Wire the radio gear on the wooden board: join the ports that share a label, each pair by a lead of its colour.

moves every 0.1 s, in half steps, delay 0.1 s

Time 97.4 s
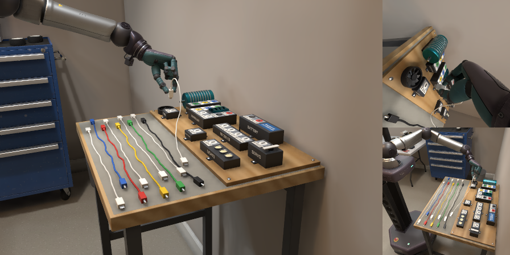C520 R485563529527572436592500539003t517533625i516557626m507545562r490543556l478542551e370493513

R505532490
R502516494
hold
hold
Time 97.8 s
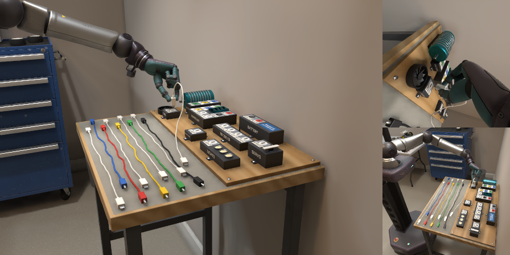C520 R486569527528568433592500539003t517533625i516557626m507545562r490543556l478542551e371500514

hold
R498504496
R496508498
R496512498
R498510498
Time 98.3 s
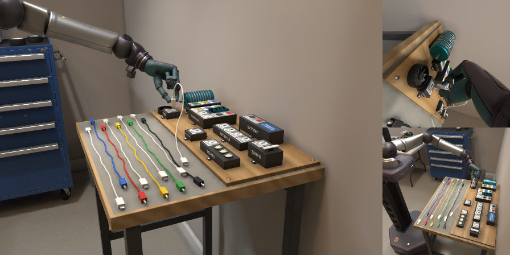C520 R486570527528568433592500539003t517533625i516557626m507545562r490543556l478542551e371501514

R498508498
R500506496
hold
hold
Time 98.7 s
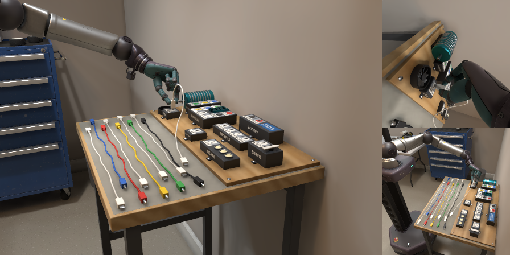C520 R486571528528568433592500539003t516533625i516557626m507545562r490543556l478542551e371502514

Rt501515495i502485495
Rt502518494i503483494
Rt502520493i503480492
Rt503521492i503477490
